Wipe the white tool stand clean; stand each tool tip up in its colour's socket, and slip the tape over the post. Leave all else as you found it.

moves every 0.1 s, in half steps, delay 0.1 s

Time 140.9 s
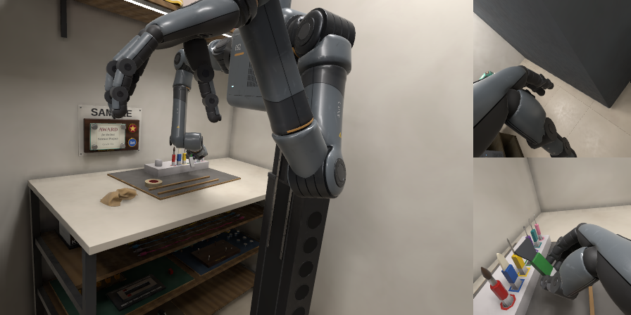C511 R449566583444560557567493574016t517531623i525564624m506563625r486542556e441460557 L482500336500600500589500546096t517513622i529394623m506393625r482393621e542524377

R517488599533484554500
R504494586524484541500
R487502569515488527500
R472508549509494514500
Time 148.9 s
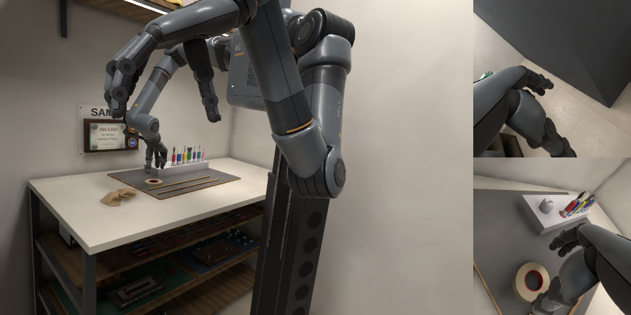C511 R418573533501600500517500599085t517496624i528597625m506597625r487540566e433452549 L482500336500600500589500546096t517513622i529394623m506393625r482393621e542524377

hold
hold
R500506500
R502518500
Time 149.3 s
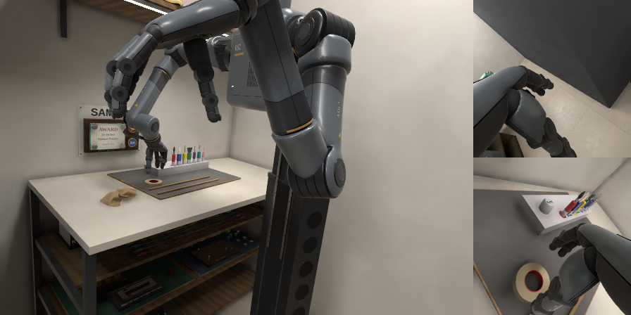C511 R418573533500600500517500599085t517496624i528597625m506597625r487540566e433452550 L482500336500600500589500546096t517513622i529394623m506393625r482393621e542524377

R504536500
R504548502
R502550502
R500544500
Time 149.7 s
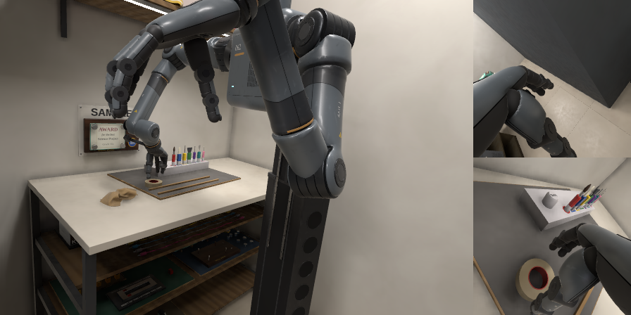C511 R419580533501600500517500599085t517496624i528597625m506597625r487540566e431457547 L482500336500600500589500546096t517513622i529394623m506393625r482393621e542524377

R500534500
R500524500
R500514500
hold
